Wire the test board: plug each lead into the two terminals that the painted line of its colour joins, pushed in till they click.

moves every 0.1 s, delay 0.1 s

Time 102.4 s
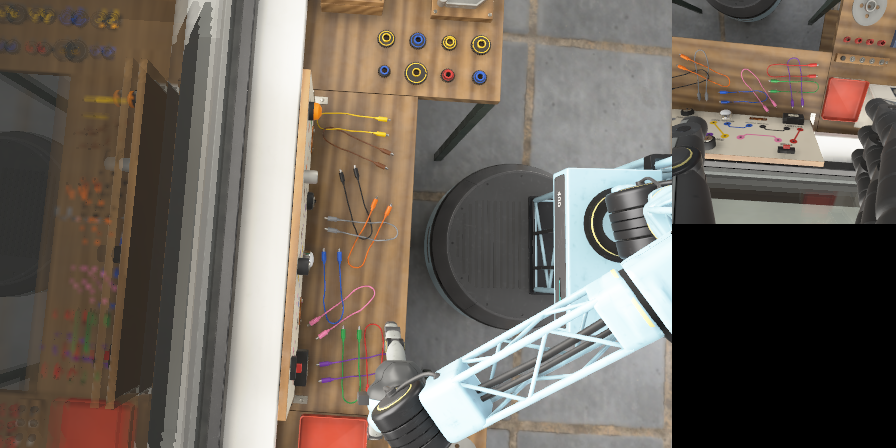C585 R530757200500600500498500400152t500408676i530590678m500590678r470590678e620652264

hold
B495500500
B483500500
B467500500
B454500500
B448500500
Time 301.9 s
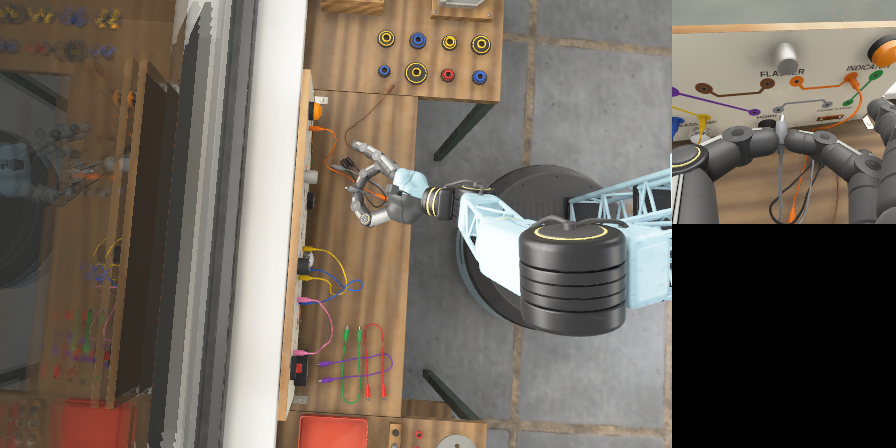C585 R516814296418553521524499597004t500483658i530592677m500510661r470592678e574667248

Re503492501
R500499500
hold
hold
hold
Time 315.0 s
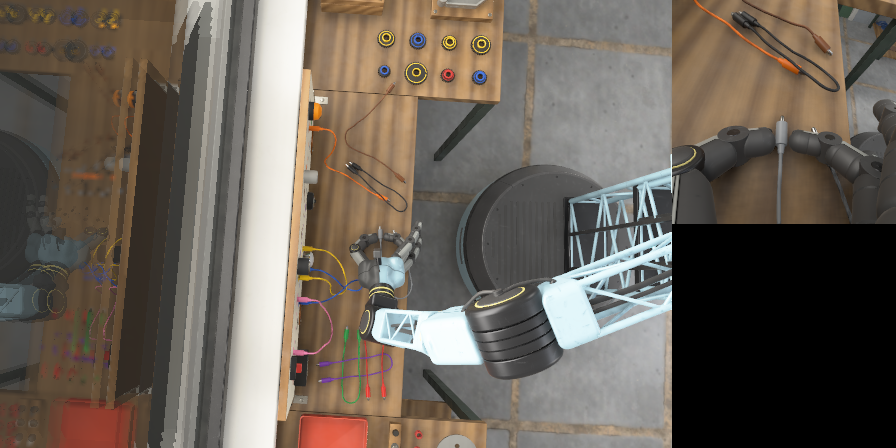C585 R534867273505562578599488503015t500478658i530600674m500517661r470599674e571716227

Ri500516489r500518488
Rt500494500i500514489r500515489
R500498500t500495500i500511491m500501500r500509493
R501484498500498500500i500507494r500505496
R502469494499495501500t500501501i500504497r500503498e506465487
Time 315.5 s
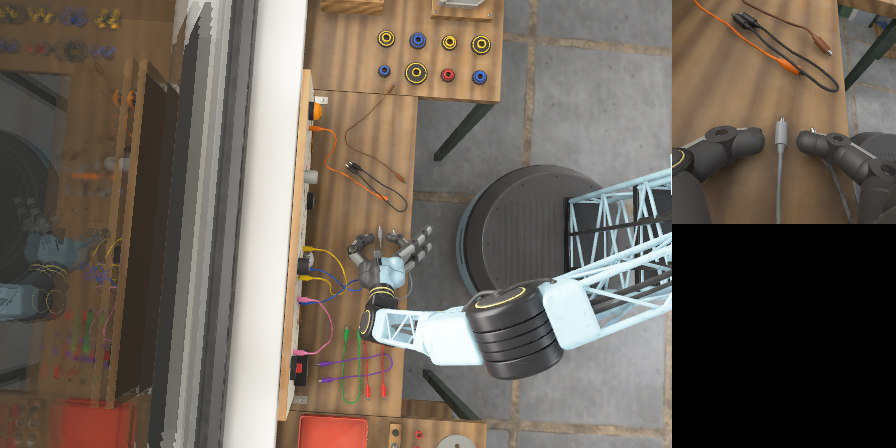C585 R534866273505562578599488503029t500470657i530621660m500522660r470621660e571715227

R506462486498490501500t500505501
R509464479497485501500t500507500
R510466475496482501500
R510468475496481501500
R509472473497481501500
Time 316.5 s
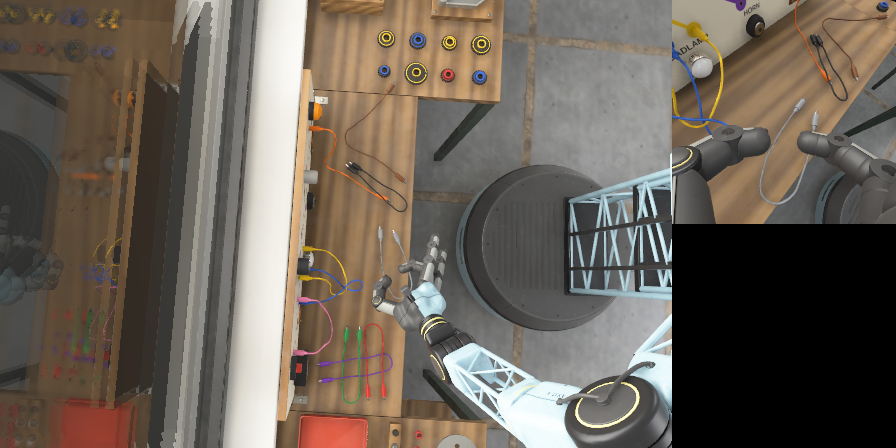C585 R539837247460570560580494560024t500475658i530625657m500523660r470624657e594678199

R495494464499481500500
R495494464499481500500
R496494464499481500500
R496494465499480500500
R496494465499480500500e511492493
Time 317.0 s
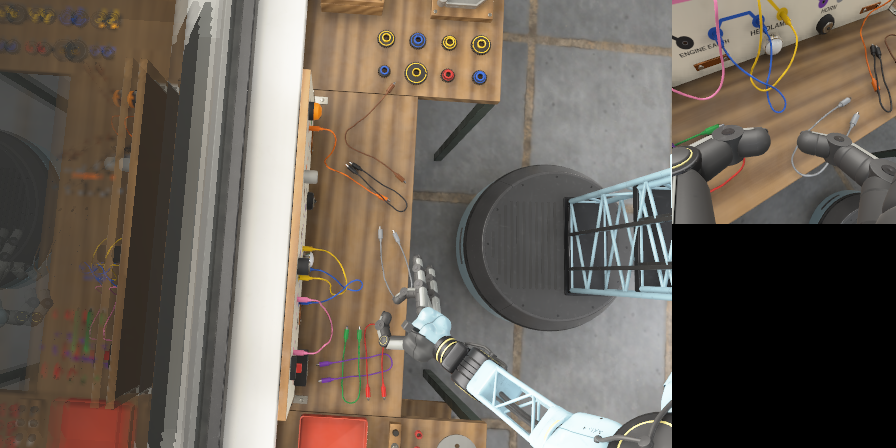C585 R536834227443570542554495584024t500475658i530625657m500523660r470624657e605674189

R496493464498481500500e507490498
R495493464498481500500e502490503
R496494465499481500500
R497496471499484500500
R497496478499488500500
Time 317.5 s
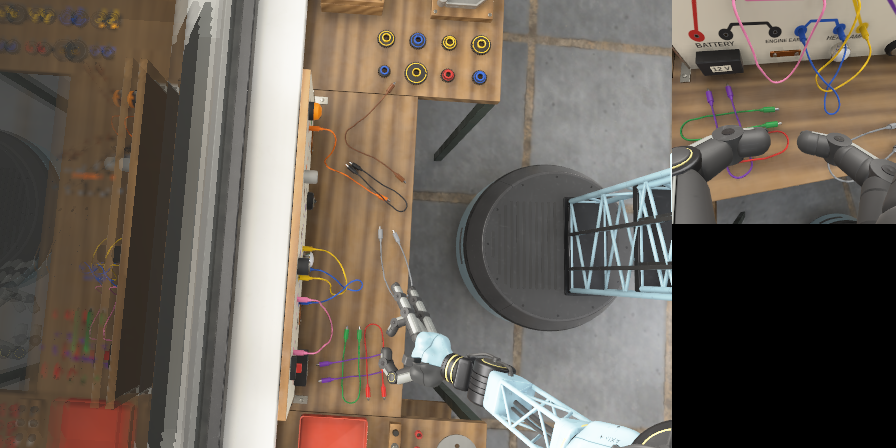C585 R534831208432571519522496597024t500475658i530625657m500523660r470624657e608670188

R498497488499493500500
hold
hold
hold
hold
hold
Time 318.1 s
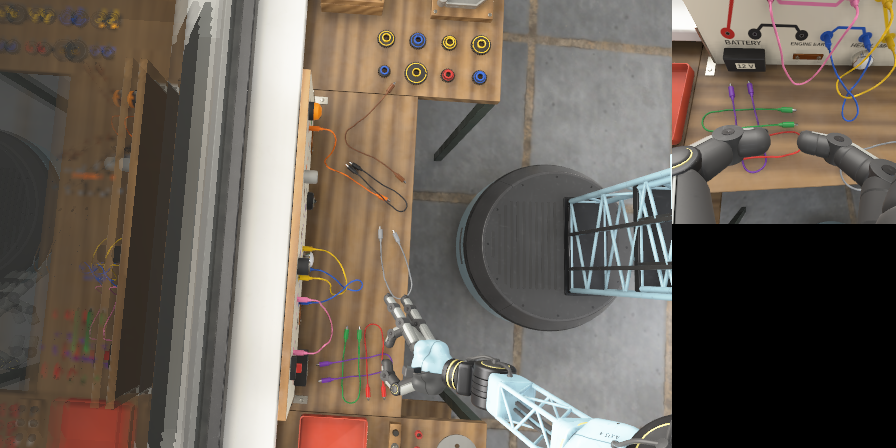C585 R534830203431571512514497599024t500475658i530625657m500523660r470624657e607668190

R496507494501495501500
R493514487502491503500
R490520481503487504500
R489523478503485504500e494530492
R488524477502484505500
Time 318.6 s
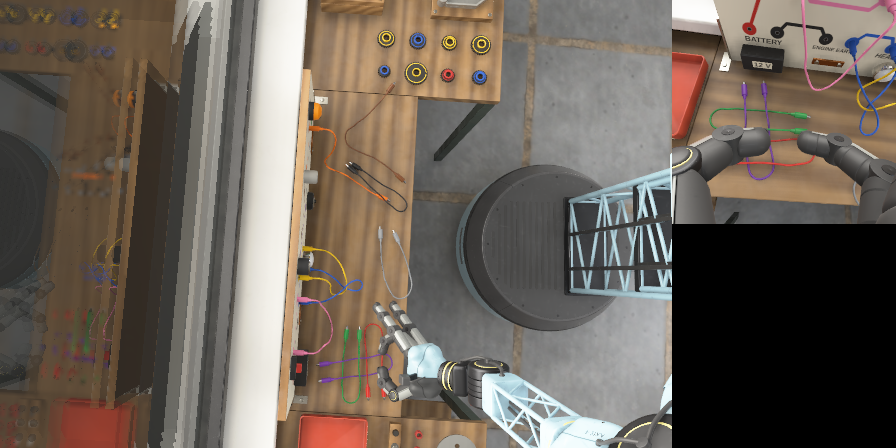C585 R530836197427568505500493600024t500475658i530625657m500523660r470624657e605674188

R487524477502484505500
R482527479502486505500
R475529482501488504500
R469531488500493502500e487540504
R465530494500497501500e488536506
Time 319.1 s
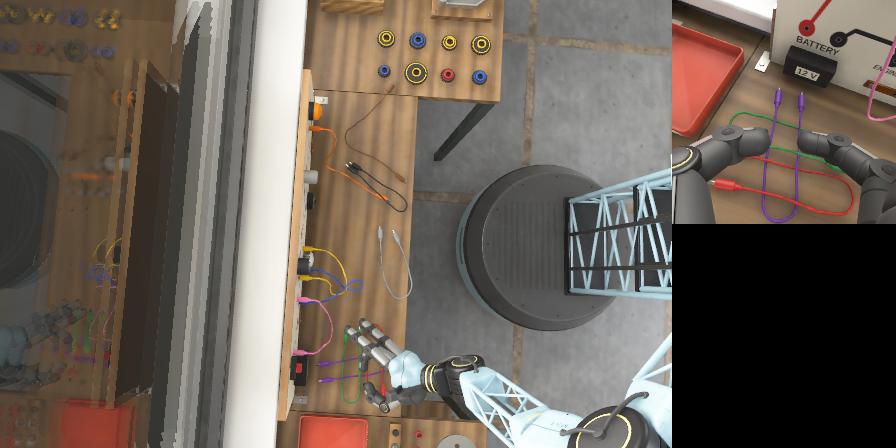C585 R520850186423563489477488597024t500475658i530625657m500523660r470624657e601693187

R470524496
R477517497
R488509499
hold
hold
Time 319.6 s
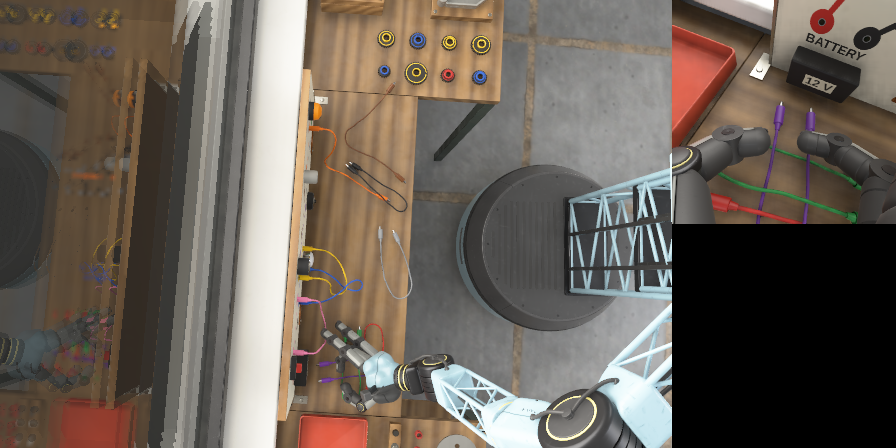C585 R508860184423562488475488596024t500475658i530625657m500523660r470624657e596706189

hold
R492504499m500498500
R484508497t500499500m500499500
R482512496500499500500t500502499i500498502m500494498r500499501
R484512496t500501500i500500499m500499500r500500499
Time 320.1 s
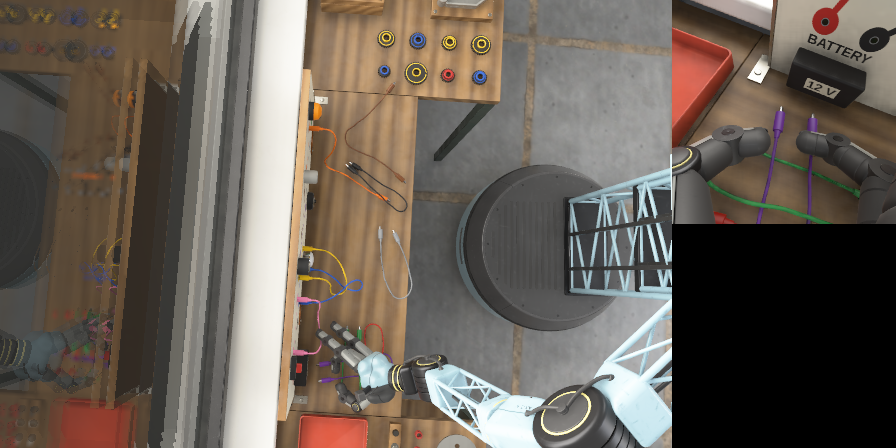C585 R504862183423562488475488596023t500475658i530625657m500521660r470624657e595709190

R491512498i500499500m500498499
R496510499t500505498i500497502m500493497r500498502
R499506500t500501500i500503498m500500501r500503497e501507499
Ri500506495m500502501e500504500
Rr500502498
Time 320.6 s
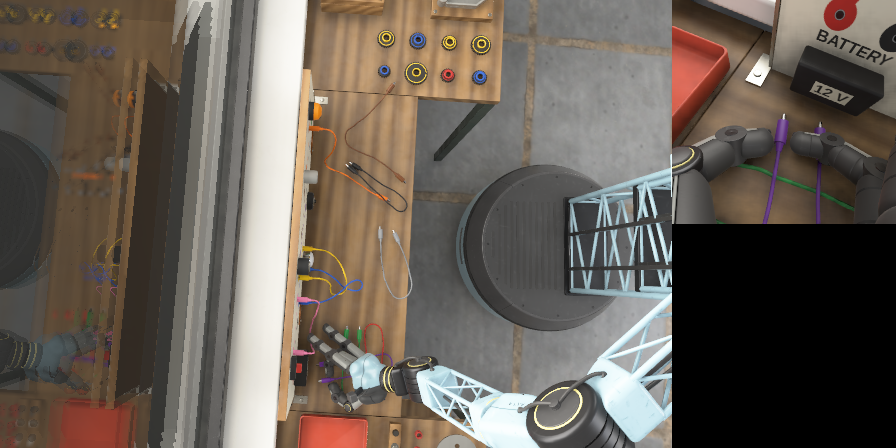C585 R501866181423562488475487596015t500478657i530620661m500516659r470623658e595715191

Rt500501501m500499501
Rt500504501i500501499m500496501
Rt500505501i500499500
Rm500495500
Rt500504500m500495499
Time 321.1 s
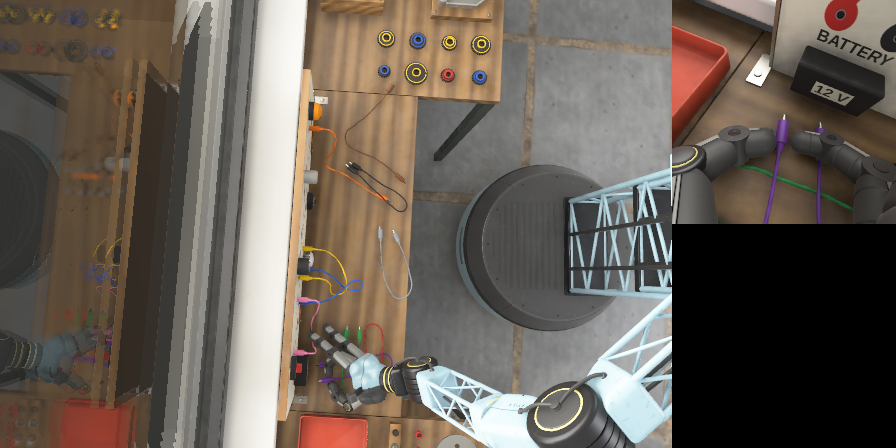C585 R501866181423562488475487596011t500481658i530625657m500516660r470623658e595715190

Rt500504500m500495500
Rt500504500m500495500
Rt500499500m500499500
Rt500507496i500499502m500487493r500499501
Rt500514491i500496504m500477484r500496504
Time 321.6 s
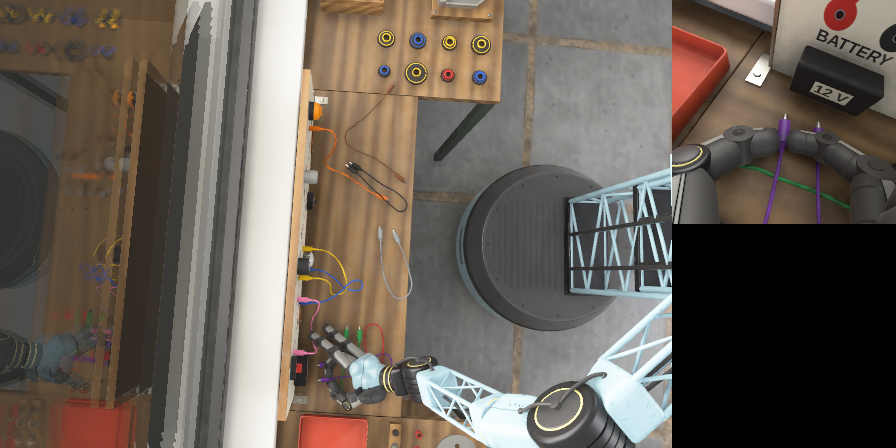C585 R501866182423562488475487596005t500484658i530625656m500512661r470623658e595715190

R500501501i500493506m500477484r500493506
R500494501t500515491i500493506m500476484r500491507
R500486500i500492506m500475483r500491507
R500482500t500516490i500492506m500474482r500492506
R500483500i500492506m500475483r500492505
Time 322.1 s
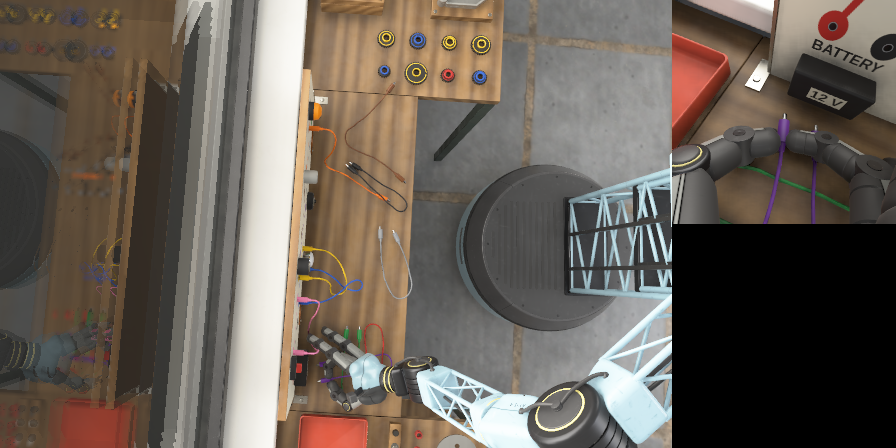C585 R501863182423562488475488596004t500484658i530617664m500512661r470615665e594712191

R500489501t500512493i500492505m500480487r500492505
R500496500t500510494i500492505m500483490r500492505
Ri500492505r500492505
Ri500492505r500492505
Ri500492505r500493504
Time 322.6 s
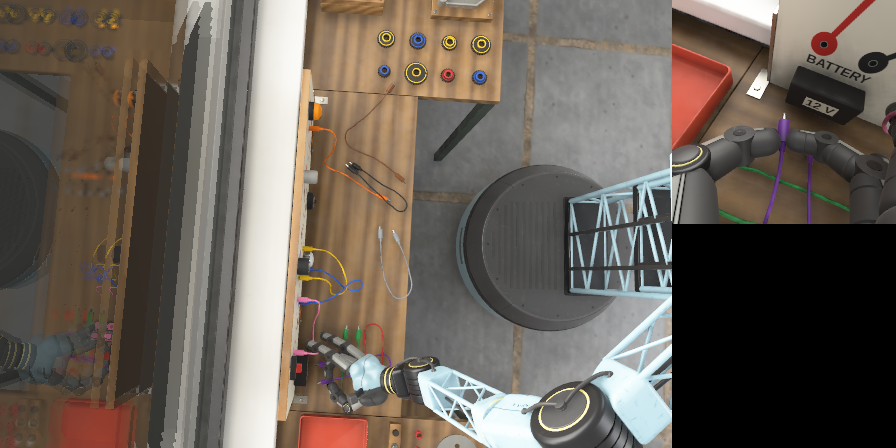C585 R501859182423562487475488596004t500485658i530605671m500512661r470604672e594707192

hold
hold
hold
R502499499500504500500
R504498498500509500500e516503482
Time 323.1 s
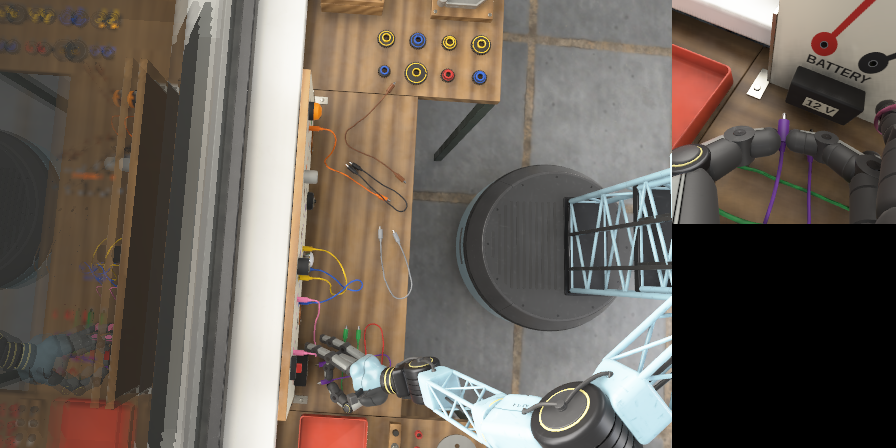C585 R501859182423562488475488596004t500485658i530599675m500512662r470598675e594708192

R505498496500511501500t500511494m500482489r500499500e521503478
R505497495500512501500t500512492m500479486e521506478
R504497497500513501500t500514491m500476484r500499500e522504479
R505498497500513500500t500516490m500474482r500498501e521507480
R506498496500512500500t500518489m500471479e520506482
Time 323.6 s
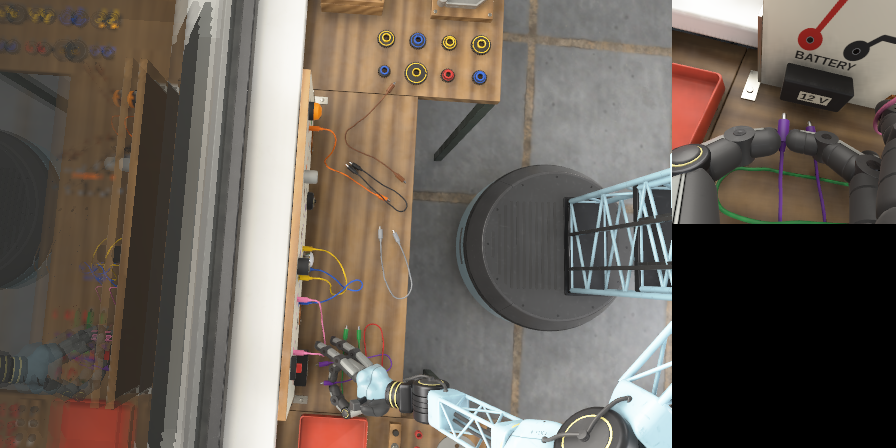C585 R503858181421561503496489599004t500485658i530598675m500512662r470597675e603709182

R506498496500512501500t500520487m500469476r500498501e519506484
R505497496500512501500m500468476
R504497497500513501500
R503494496500513501500
R501491496499512502500
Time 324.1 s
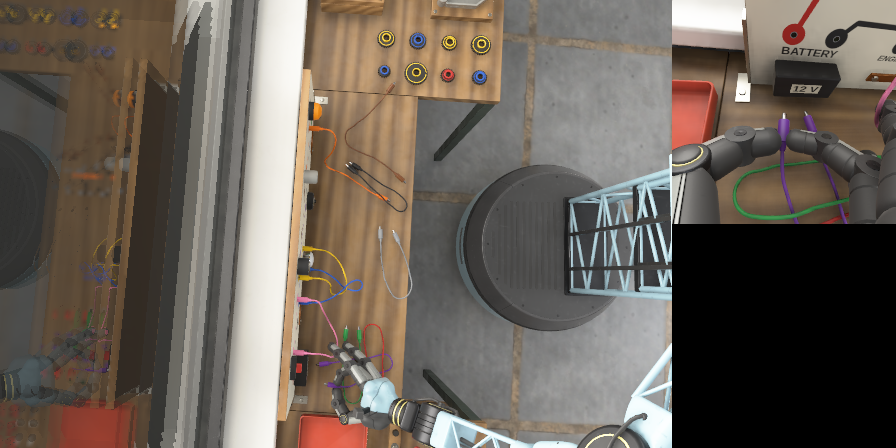C585 R506856179423561520518490598004t500485659i530598675m500512662r470595676e610712176

R498487497499512502500t500519487m500469477r500499500
R496483497499512502500t500516490i500498501m500474482r500497501
R495481496499512503500t500512492i500497501m500479486r500495502
R495480496500512503500t500510494m500482489r500497501
R494478496500512503500t500511493i500499500m500480487r500499500
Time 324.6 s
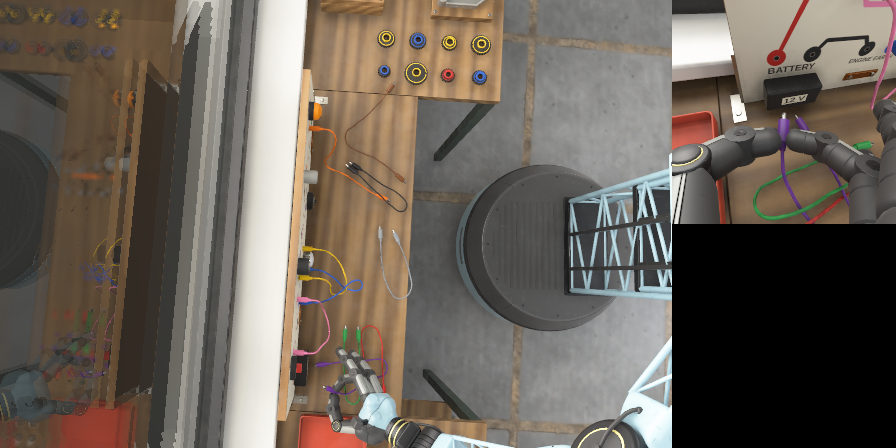C585 R505848177427558535539493592004t500485659i530596676m500512662r470592678e608709178

R493475497499511503500t500510494i500499500m500482489r500502499
R494472498499508503500i500499500r500503499e499488501
R495469499500506503500e502483500
R496467499500503503500r500502499e503478500
R496467502499501502500e503475500
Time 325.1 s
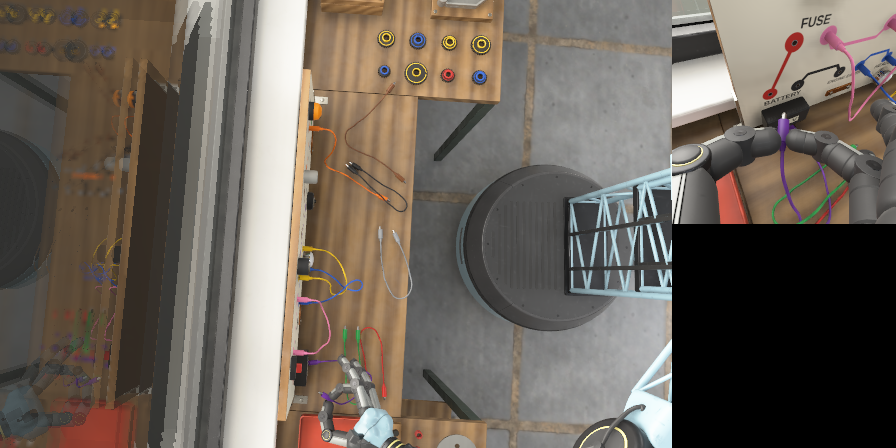C585 R502834176430555546553496585004t500485659i530594677m500512662r470594677e606703180

R496468503499499502500
R497467502
R497467501500499501500
R496467501499499502500
R496470502
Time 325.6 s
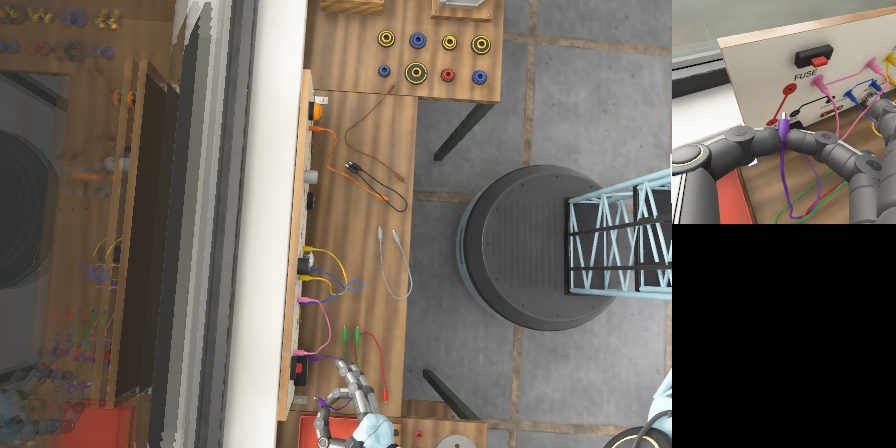C585 R500817177428553544552499586004t500485659i530594676m500512662r470594676e608688181

R497475501
R498485501500500501500
hold
hold
hold
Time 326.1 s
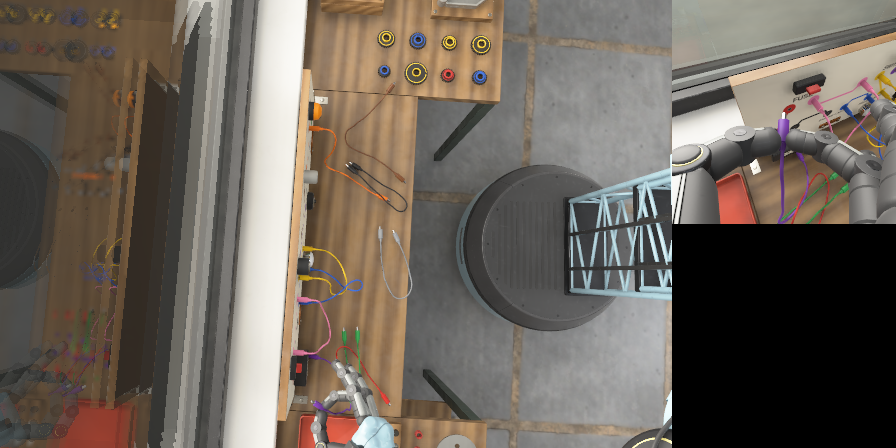C585 R499808177427552543551501586004t500485659i530594676m500512662r470594676e609679183

hold
hold
hold
hold
hold
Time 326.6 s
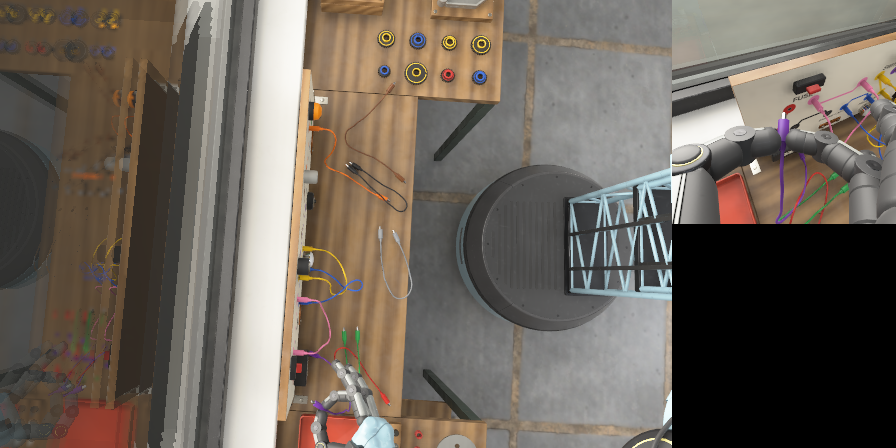C585 R499808177427552544551500586004t500485659i530594676m500512662r470594676e609680183

hold
hold
hold
hold
R500490501500499500500
